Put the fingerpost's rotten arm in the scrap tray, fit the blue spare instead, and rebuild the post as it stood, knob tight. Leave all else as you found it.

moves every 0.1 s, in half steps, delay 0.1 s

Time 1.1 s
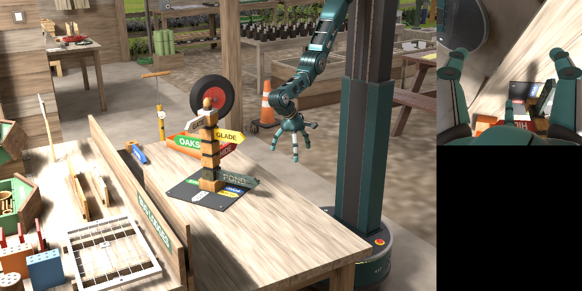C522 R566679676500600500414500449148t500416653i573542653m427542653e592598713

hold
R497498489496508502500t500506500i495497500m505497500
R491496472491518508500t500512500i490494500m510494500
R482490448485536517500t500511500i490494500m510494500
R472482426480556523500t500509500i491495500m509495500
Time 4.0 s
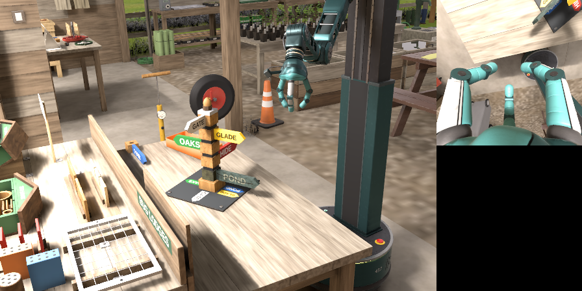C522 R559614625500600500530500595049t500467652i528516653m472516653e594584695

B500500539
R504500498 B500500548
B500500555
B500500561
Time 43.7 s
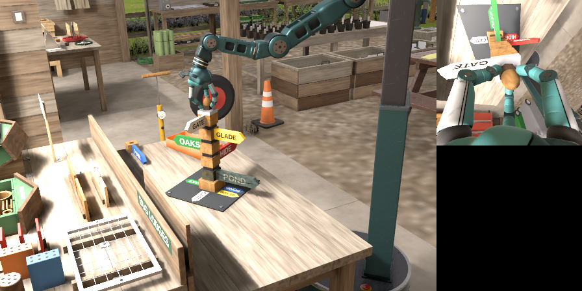C522 R481626682516597516588479542031t500476652i519511652m479512653e552574693

R504500500500398500500t500518491m525485485
R504498500500388500500t500521490i475486484m528484482
R505498502499386498500t500524488i471483480m533481478
R506498504499386498500t500526486i468482477m535480475
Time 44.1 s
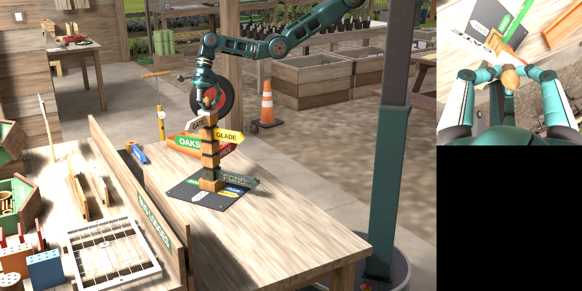C522 R481626682500597523535479591030t500477651i519511651m479512652e552576696

R506498504499384498500
R505498507499386498500i469482478
R505498507499392498500
R503498507499406498500
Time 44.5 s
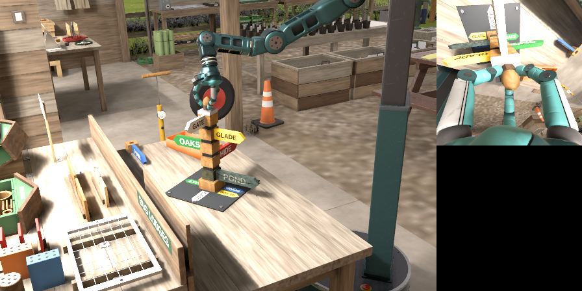C522 R482626682485597517463479590029t500477651i518511651m479512652e549571697

R503498507499444498500
R501498504
R501498504502498499500
hold
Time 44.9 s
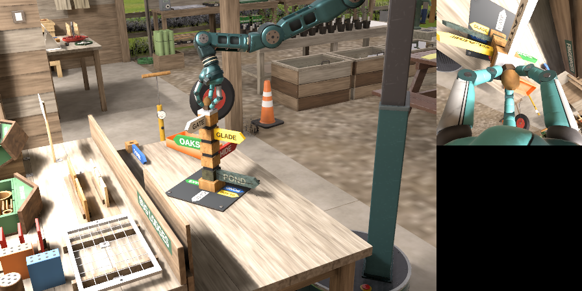C522 R482626682480598508427480565029t500477651i518511651m479512652e546565698

R501498504500500500500
hold
Rt500519491i476486485m527484484
R500498504500502500500t500507497i491495496m510494496
R500498504500504500500t500499500i501500500m499500500
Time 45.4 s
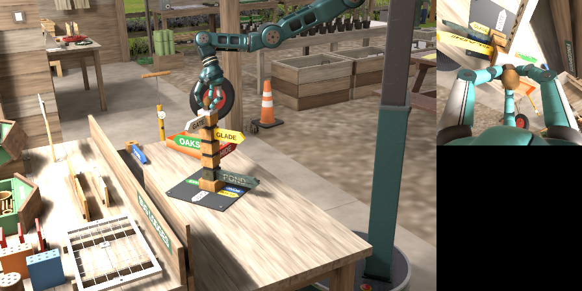C522 R482626682480598508427480565029t500477651i518511651m479512652e546565698

R500500504500506500500t500499500
R500500504500514500500t500499500i501501500m499501500
R499500503502544499500t500499500i501501500m498501500
R498500501502578499500t500496500i505503500m496502500
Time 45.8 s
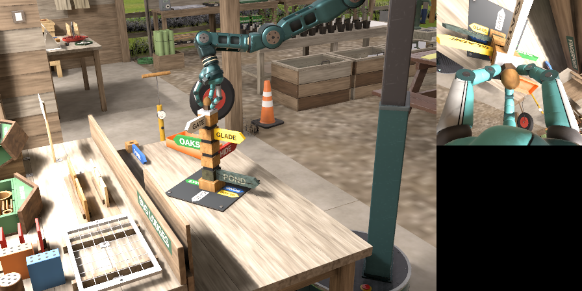C522 R482626682480598509430480569034t500474652i521512652m478513652e546566698

R497500497501600502500t500495500i506504500m496502500
R497500497501610502500t500495500
R497500497500614500500t500498500
R497500499500616500500i501500500
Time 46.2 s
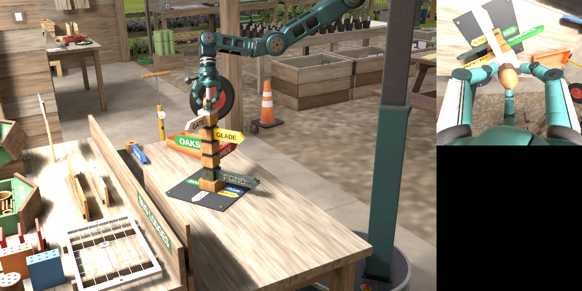C522 R481626682491597521490479597045t500469652i526515652m474515652e550573697

R497500499500614500500
R498502501498612501500
R496500501501608502500
R498500501501594502500
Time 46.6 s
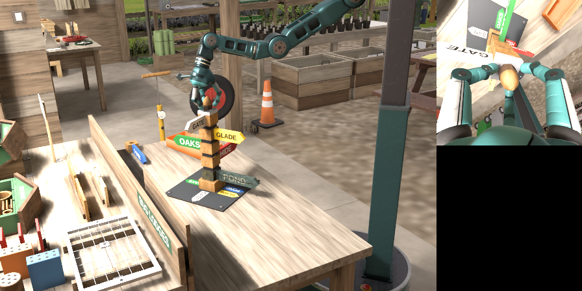C522 R481626682512598519574479564046t500468652i527516652m473515653e552575695

R497498499501556502500
R500500500
R502500499500502500500
hold
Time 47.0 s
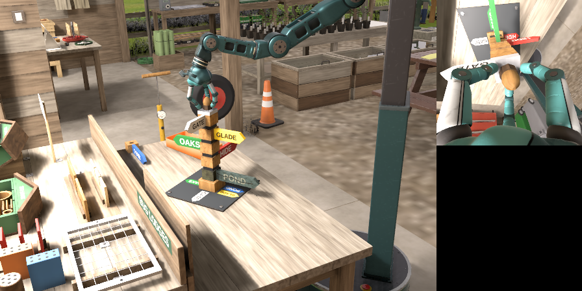C522 R481626682517598514592479534046t500468652i527516652m473515653e551574693

Rt500502500i498499500m503499500
Rt500507500i493496500m504497500
R501500502500498500500t500509500i492495500
Rt500504500i496498500m505497500
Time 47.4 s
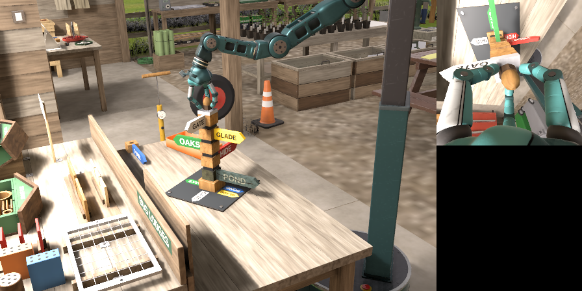C522 R481626682517598514592479535039t500472652i524514652m476514653e552575693

R500500500500498500500t500504500i497498500m500500499
R500500500500496500500t500507497i490494496m512493495
R500500500500488500500t500516493i480488489m522487488
R502500499500456500500t500521489i474485483m529483483
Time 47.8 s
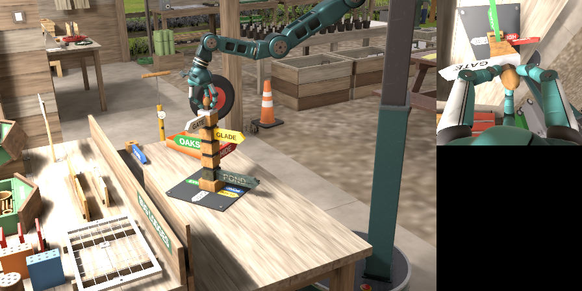C522 R481626682516598514591479536033t500476652i520512652m477514652e552575693

R502500499500422500500t500520490i475486484m527484484
R504500499499400498500i477486486m526485485
R504500500499390498500t500521489i475485484m528484483
R504500500499386498500t500524487i472483481m531482480
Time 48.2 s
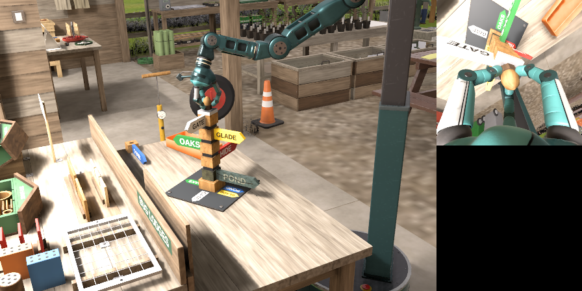C522 R481626682505597522553479582030t500477651i519511651m478512652e552576695

R505500502500386500500t500527485i469482477m534480476
R505500502500386500500t500528483i467481475m535479474
R504500505499386498500t500528484
R504500505499394498500
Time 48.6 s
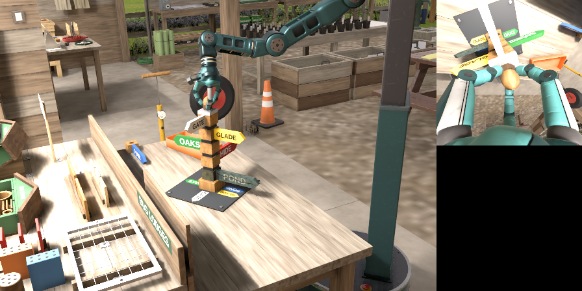C522 R482626682487597518473479594029t500478651i518511651m479512652e550573697

R504500505499408498500
R503500503500444500500t500526485i470482478m533481477
R501500504t500521489i475485484m527484483
R501500504502498499500t500524487i472483481m531482480
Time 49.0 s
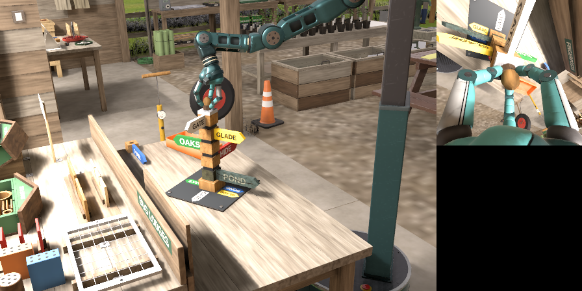C522 R482626682479598508428479566029t500477651i518511651m479512652e547566698

Rt500527485i469481477m534480476
Rt500528483i467480475m535479474
Rt500522489i474485483m528483483
Rt500508497i491494496m510494496
R501500502500504500500t500499500i501500500m499500500
R501500502500506500500t500499500
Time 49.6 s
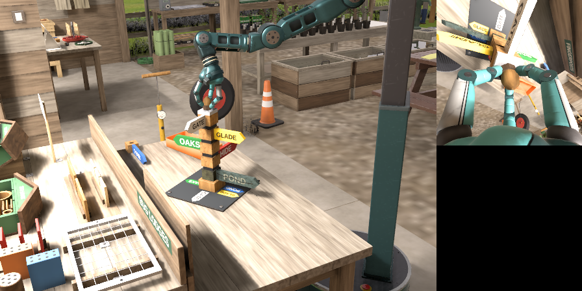C522 R482626682480598508427479565030t500477651i519511651m479512652e546566698

R501500502500514500500t500498500i501501500m499501500
R498502501500544500500t500498500i501501500m499501500
R497500499502578499500t500496500i502501500m497502500
R497500497500600500500i502501500
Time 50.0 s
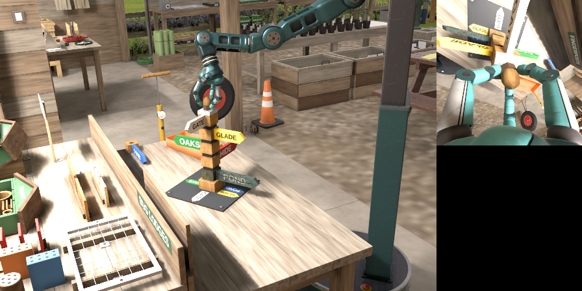C522 R482626682482598512439479576035t500474652i522512652m477513652e547568698

R495500498501610502500t500498499i502501499
R496500500501614502500i502501500
R497500499500614500500t500499500i503502500
R497500499500616500500t500499501i503502501m499501500
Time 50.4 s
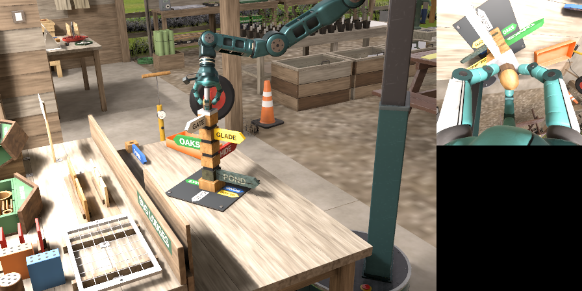C522 R481626682496597522512479597041t500471651i524514651m474515652e551574697

R496500500500614500500t500499501
R496498501501606502500t500499501
R498498501501592502500
R499500498499554503500
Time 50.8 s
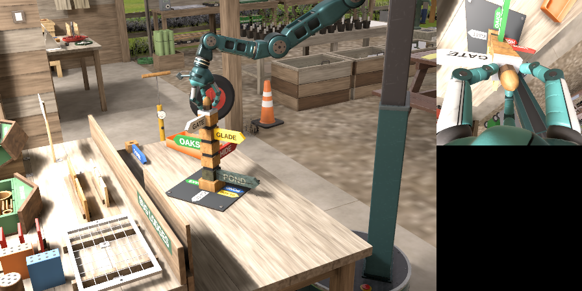C522 R481626683514597518580478556045t500469652i526515652m473515652e552575694

R500500500499518503500
hold
hold
Rt500503500i498499500m502499500
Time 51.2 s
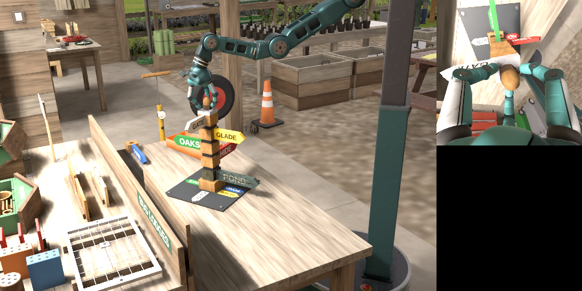C522 R481626682516598514592480535045t500469652i526515652m473516652e552575694

Rt500505500i497498500m504498500
R500500500501498497500t500505500
R500500500501496497500t500505500i497498500m504498500
R500500500500496500500t500505500i497498500m504498500
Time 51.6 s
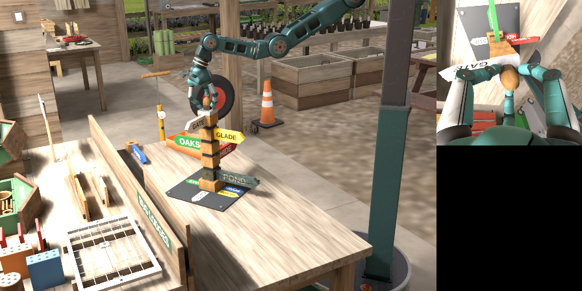C522 R481626682517597514591479535038t500474652i524514652m476514652e552575693

R502500499500490500500i497498500m499500500
R504500499500458500500t500499500i497498501
R504500499500422500500t500507497i494496497m509495496
R506502498500400500500t500517492i482490490m522487489
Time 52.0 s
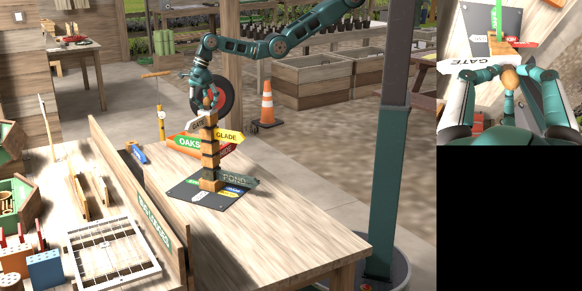C522 R481626682513597518581479555035t500475653i521512653m476514652e552575694

R506500500500390500500t500526487i474485482m530483482
R505500502499386498500t500528486i471483480m532481480
R506498504499386498500t500529484i468481477m534480477
R504498505499386498500
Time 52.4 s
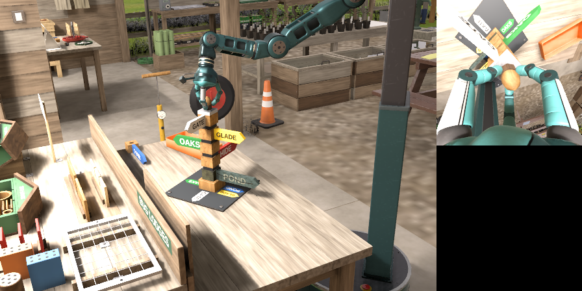C522 R482626682496597522514479597030t500477652i519511651m479512651e552575696

R502498506499386498500i469482478m533481478
R503498507499394498500t500527485m532481478
R502498506500408500500
R502498506502444499500
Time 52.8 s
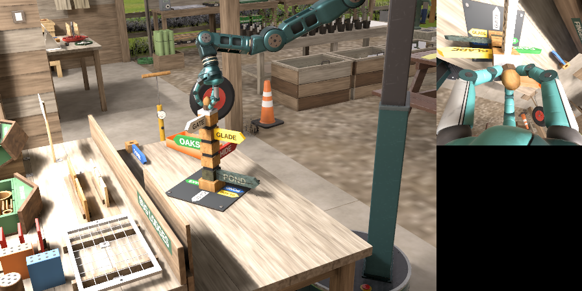C522 R482626682481598511439479577029t500477652i519511651m479512651e548569698

R500498504
hold
R499498503500500500500
hold
